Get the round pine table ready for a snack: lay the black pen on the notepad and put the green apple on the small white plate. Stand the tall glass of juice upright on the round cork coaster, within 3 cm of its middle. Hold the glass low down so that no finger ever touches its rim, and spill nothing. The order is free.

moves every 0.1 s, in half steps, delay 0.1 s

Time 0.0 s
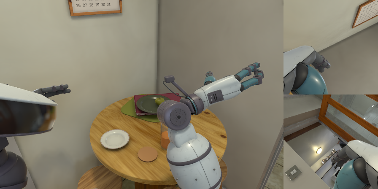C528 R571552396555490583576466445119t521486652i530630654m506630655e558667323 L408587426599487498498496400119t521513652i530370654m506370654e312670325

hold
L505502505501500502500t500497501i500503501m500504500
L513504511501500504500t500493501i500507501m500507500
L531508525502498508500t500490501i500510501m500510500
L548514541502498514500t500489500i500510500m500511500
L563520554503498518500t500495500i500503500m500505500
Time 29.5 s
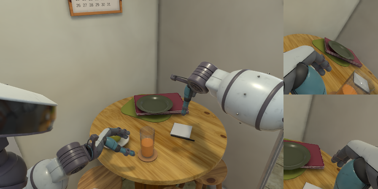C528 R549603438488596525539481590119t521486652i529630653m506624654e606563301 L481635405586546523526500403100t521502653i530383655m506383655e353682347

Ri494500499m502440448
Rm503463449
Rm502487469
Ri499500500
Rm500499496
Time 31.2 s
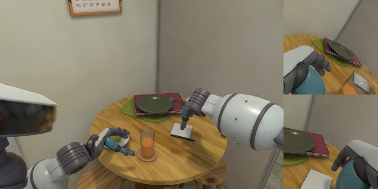C528 R549627438488596525539481590052t522506653i522601651m508555593e607570302 L481635405586546523526500403100t521502653i530383655m506383655e354682347

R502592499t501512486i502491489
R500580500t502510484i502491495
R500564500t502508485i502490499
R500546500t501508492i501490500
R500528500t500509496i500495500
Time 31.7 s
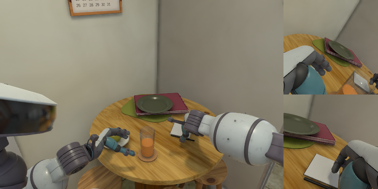C528 R549651438488596525539481590025t524523635i526584635m508555593e606575305 L481635405586546523526500403100t521502653i530383655m506383655e353682347

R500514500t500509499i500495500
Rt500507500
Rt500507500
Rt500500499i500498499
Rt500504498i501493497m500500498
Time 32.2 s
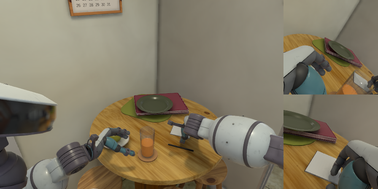C528 R549653438488596525539481590011t524534634i526578635m508555593e606576306 L481635405586546523526500403100t521502653i530383655m506383655e353682347

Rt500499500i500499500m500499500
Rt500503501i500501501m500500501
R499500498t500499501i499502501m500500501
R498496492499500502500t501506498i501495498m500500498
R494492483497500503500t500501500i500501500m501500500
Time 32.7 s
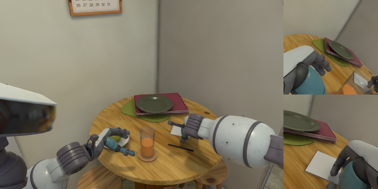C528 R549653438488596525539482590008t524536633i526576635m508554593e606576306 L481635405586546523526500403100t521502653i530383655m506383655e353682347

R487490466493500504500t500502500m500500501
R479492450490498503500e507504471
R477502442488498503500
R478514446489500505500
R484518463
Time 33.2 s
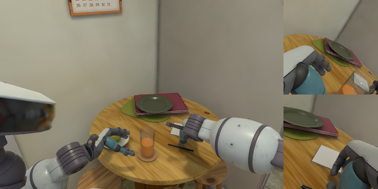C528 R544652426485597518539489591006t524539633i527577635m508554593e608576300 L481634405586546523526500403100t521502653i530383655m506383655e353682347

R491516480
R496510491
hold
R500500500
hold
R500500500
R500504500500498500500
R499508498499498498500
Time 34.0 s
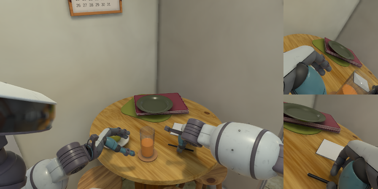C528 R542655422484597516540491591006t524539633i527577635m508554593e608577298 L481635405586546523526500403100t521502653i530383655m506383655e353682347

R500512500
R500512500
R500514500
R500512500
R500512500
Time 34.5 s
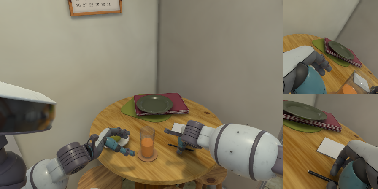C528 R542658422484598516539491592006t524539633i527577635m508554593e608578299 L481635405586546523526500403100t521502653i530383655m506383655e353682347

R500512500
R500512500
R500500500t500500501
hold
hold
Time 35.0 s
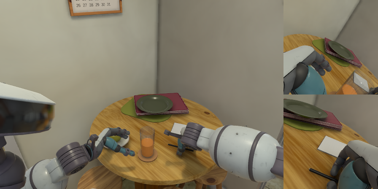C528 R542659422484597516539491592005t524540632i527577635m508554593e608578299 L481634404586546523526501403100t521502653i530383655m506383655e353682347

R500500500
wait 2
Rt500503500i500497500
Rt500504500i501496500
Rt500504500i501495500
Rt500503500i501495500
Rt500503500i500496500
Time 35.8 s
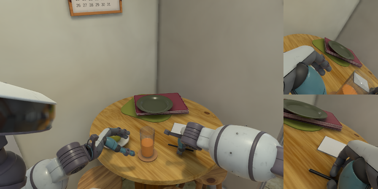C528 R542659422484597516539491592001t524543633i527574635m508554593e608578299 L481635405586546523526500403100t521502653i530383655m506383655e353682347

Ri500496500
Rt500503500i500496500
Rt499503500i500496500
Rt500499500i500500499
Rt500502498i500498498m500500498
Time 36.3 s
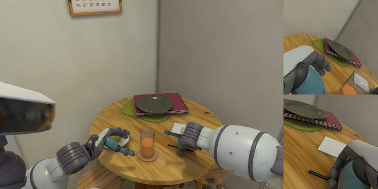C528 R542659422484597516539491592000t524546633i527568636m508554593e608578299 L481635405586546523526500403100t521502653i530383655m506383655e353682347

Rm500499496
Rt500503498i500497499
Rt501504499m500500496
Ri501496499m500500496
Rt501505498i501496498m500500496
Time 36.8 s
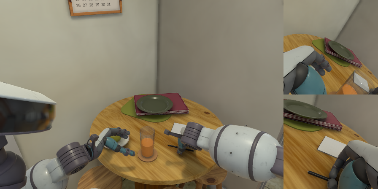C528 R542659422484597516539491592000t524546633i527568635m508554588e608578299 L481635405586546523526500403100t521502653i530383655m506383655e353682347

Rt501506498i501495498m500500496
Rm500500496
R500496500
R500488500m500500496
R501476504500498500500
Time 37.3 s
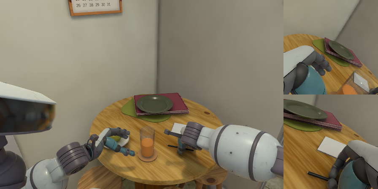C528 R542658422484598516539491592000t524546633i528568636m509554583e608578299 L481635405586546523526500403100t521502653i530383655m506383655e353682347

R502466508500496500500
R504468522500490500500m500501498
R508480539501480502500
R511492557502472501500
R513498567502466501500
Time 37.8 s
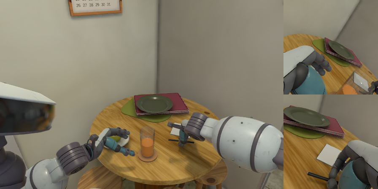C528 R543652428482597514529491595000t524546633i528568636m509555579e608575299 L481635405586546523526500403100t521502653i530383655m506383655e353682347

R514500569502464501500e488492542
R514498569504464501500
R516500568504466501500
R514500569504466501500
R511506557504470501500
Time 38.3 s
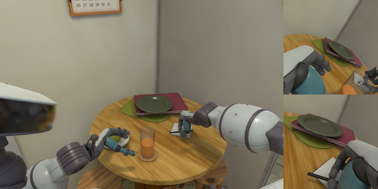C528 R547652446478597510497489599000t524546633i528568636m509555579e604571311 L481634405586546523526500403100t521502653i530383655m506383655e353682347

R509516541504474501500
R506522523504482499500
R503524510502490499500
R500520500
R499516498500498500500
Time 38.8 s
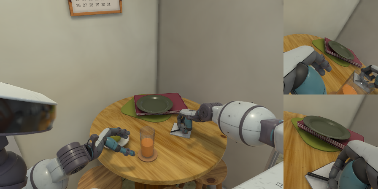C528 R549656454476597508480487597000t524546633i528568636m509555579e601574320 L481635405586546523526500403100t521502653i530383655m506383655e353682347

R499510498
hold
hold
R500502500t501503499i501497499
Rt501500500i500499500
